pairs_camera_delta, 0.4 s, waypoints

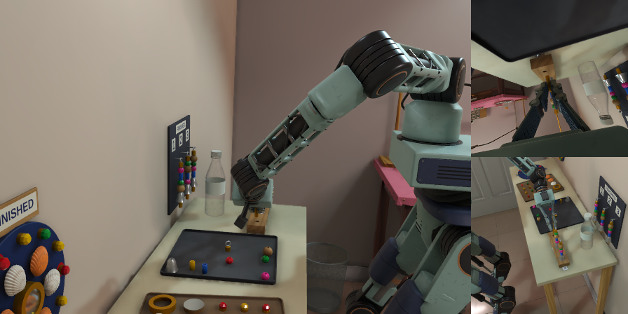R 57 138 1244, 9 34 94, -99 -6 12, 9. Base. Camera 499, 4 -97 -24

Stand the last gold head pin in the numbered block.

position x=+4 y=+15 z=+2 rotation rx=+0.1 ry=-0.4 rz=+1.7 grip=-9 | base forward=+0 left=+0 turn_left=+0.0
